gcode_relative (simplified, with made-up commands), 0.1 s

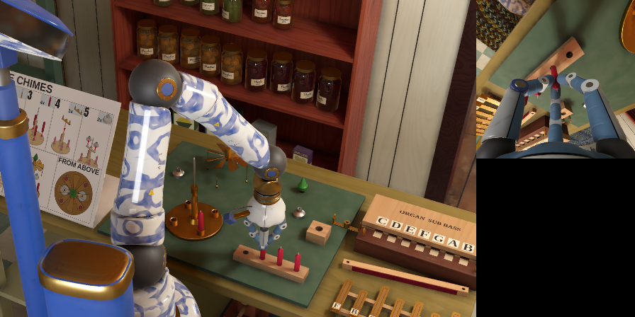R 355 -200 84, 12 1 -99, 99 12 12, 6, tips 0 -11 145, 10 5 145, -10 6 145. Base. Camera -922 -375 1246, 80 15 -59, 21 -98 4

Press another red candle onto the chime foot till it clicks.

G91 G1 X-0.4 Y4.7 Z14.7 A-0.1 B-0.1 C-1.5 S5.0
